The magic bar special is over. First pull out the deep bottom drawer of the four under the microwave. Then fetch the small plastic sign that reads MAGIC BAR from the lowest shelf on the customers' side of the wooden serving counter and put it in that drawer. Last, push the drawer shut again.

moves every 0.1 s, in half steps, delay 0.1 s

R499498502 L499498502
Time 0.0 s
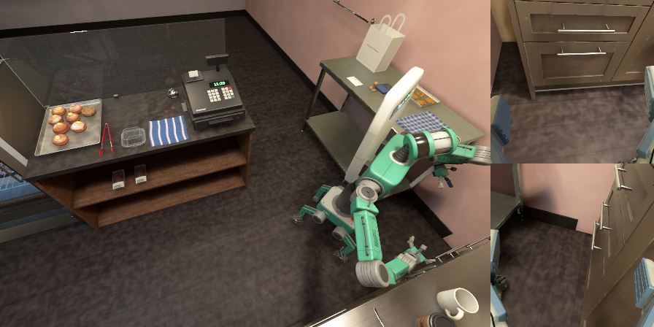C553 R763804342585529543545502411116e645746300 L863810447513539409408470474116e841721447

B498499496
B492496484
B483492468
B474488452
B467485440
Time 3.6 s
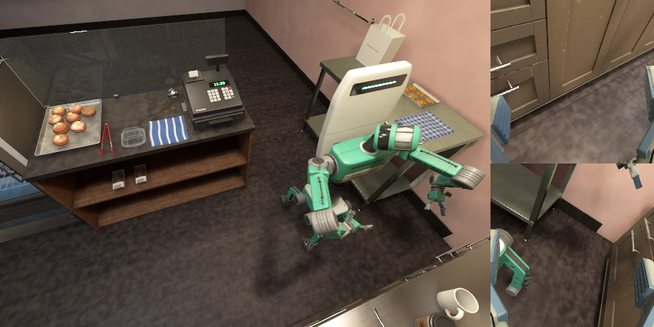C553 R690807388582531549557473422116e600720347 L817810399473539412406470516116e797721409

R466508503468482501500e600426527
R467504491471486500500e591436531
R469500485473490500500e580446534
R472498481475492501500e568454532
R476496483477494502500e552464530
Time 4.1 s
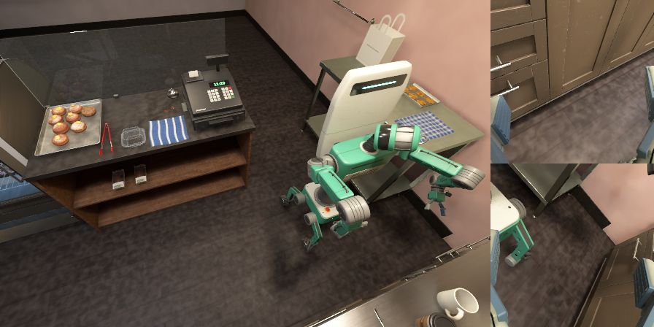C553 R682809388574544551567456440116e623703353 L817810399472539412406470516116e797721409

R484496485483494501500e539476522
R488496490490496499500e525486514
hold
R498498499498500499500
hold
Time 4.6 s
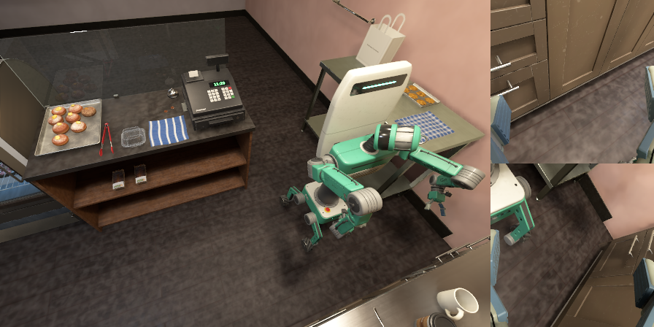C553 R678809384572551547569449449116e632697358 L817810399472539412406470516116e797721409

hold
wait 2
R498496501
R496494501
hold
hold
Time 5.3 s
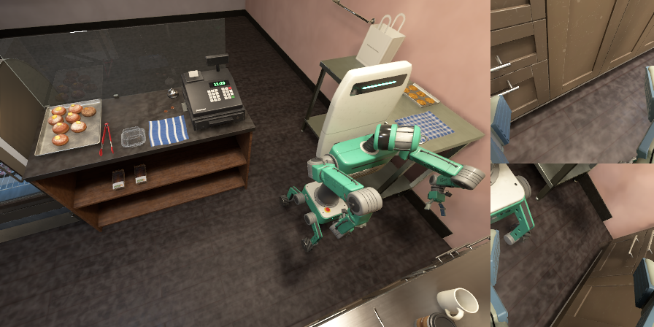C553 R678808384572551547570449449116e631696358 L817810399472539412406470516116e797721409

hold
R499498502
L501500496500498500500
L509508490502494499500
R498498501 L518520480506488500500e489514488
L525530470509480498500e484520485
L535540460511474499500e477524479
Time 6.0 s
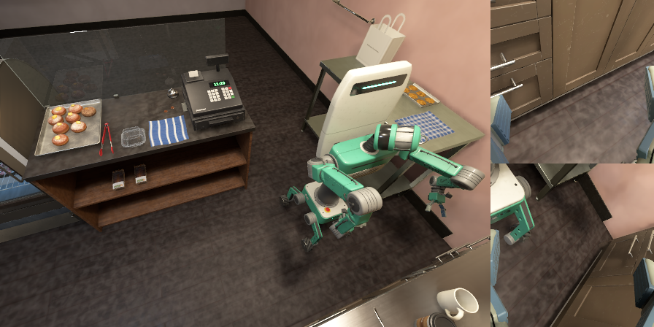C553 R678808384572551547569449449116e631696358 L819812397476541412405470512116e797722408

L541546452510466501500e475528478
L547552447509458505500e468534474
L550554444506450508500e464540473
L549556446503444511500e460542472
L546558449499438516500e458544473
